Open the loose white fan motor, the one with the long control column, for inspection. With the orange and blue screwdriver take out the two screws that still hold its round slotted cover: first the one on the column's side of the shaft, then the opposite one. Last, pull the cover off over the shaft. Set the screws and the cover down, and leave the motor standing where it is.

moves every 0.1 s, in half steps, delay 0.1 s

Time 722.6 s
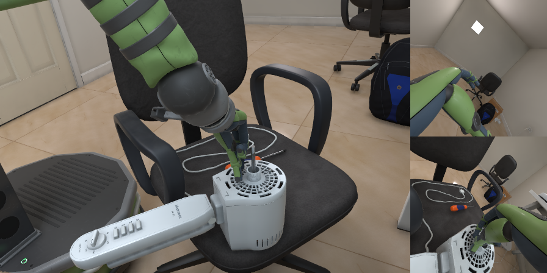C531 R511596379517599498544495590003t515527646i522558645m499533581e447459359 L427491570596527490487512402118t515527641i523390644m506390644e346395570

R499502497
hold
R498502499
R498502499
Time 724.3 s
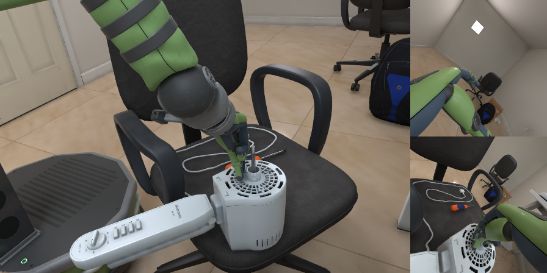C531 R511597378517599498544495590000t515536646i521558645m500533581e447460359 L427491570596527490487512402118t515527641i523390644m506390644e346395570

Rt500500499i499501499m499500500
Rt500501500i500501499m500500498
Rt500501500i499500500m500500501
Rt500502500i500500501m500500501
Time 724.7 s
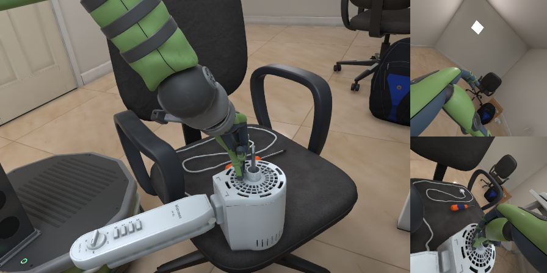C531 R511597378517599498544495590000t515536646i521559644m500533580e447460359 L427491570596527490487512402118t515527641i523390644m506390644e346395570

hold
Ri500498500
Ri499497499
hold
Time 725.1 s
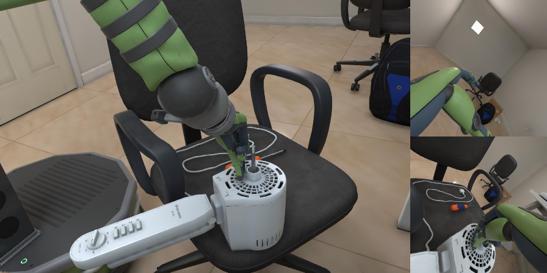C531 R511597378517599498544495590000t515537646i521560645m499533581e447460359 L427491570596527490487512402118t515527641i523390644m506390644e346395570

hold
Rt499499500
hold
Rt500499500i500502500
Rt500502500i500501499m500501499
